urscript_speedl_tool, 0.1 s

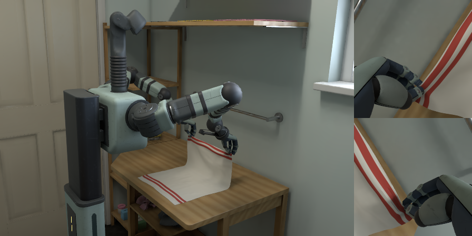R 251 556 1517, 14 99 6, 70 -14 70, 0, tips 13 42 100, 19 47 105, 4 47 104, -11 43 102. L 82 551 1756, 13 99 10, -90 15 -41, 0, tips 14 -39 102, 19 -48 105, 4 -46 104, -10 -43 102. Base. Camera 726, 0 25 97, 100 -1 0

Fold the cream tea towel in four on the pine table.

speedl(in_tool([0.003, -0.012, -0.011, 0.00, 0.00, 0.00]), a=5) # right
rq_move(255) # right
set_thumb([0.000, 0.000, 0.000]) # right
set_index([0.000, 0.000, 0.000]) # right
set_middle([0.000, 0.000, 0.000]) # right
set_ring([0.000, 0.000, 0.000]) # right
speedl(in_tool([0.001, 0.012, -0.010, 0.00, 0.00, 0.00]), a=5) # left
rq_move(255) # left
set_thumb([0.000, 0.000, 0.000]) # left
set_index([0.000, 0.000, 0.000]) # left
set_middle([0.000, 0.000, 0.000]) # left
set_ring([0.000, 0.000, 0.000]) # left
set_base([-0.197, -0.009, 0.00])
